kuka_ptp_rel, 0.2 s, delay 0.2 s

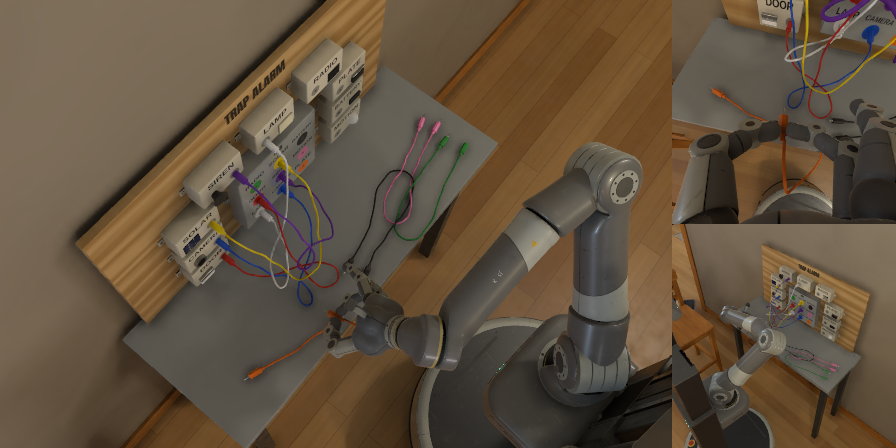R joints 41 43 110 133 113 -80 26, 470 292 129, 67 17 -73, 29 -96 4, 5, tips 0 -16 159, 30 94 176, 0 13 161, -30 95 176. Torso joints 497. Base. Camera 234 574 1490, 26 -28 -92, -70 -71 3

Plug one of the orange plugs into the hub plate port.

PTP_REL {A1 8.85, A2 5.76, A3 2.70, A4 2.01, A5 -1.30, A6 -0.91, A7 -4.73}
GRIP(0.0)
